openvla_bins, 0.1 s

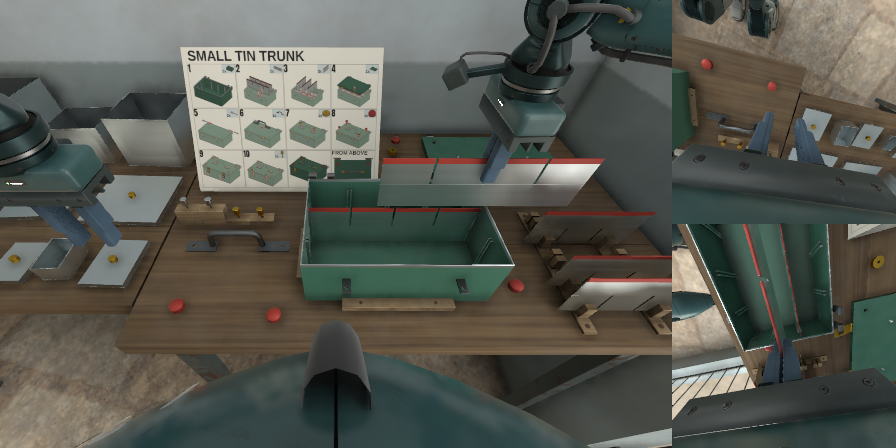R 226 -77 447, 1 67 75, 0 -75 67, 2. L -307 14 384, 0 67 74, -100 0 0, 30. Base. Head 0 48. Camera 1285, 0 -67 -74

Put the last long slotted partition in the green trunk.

108 132 124 128 128 128 0 128 128 128 128 128 128 70 128 128 128 128 128
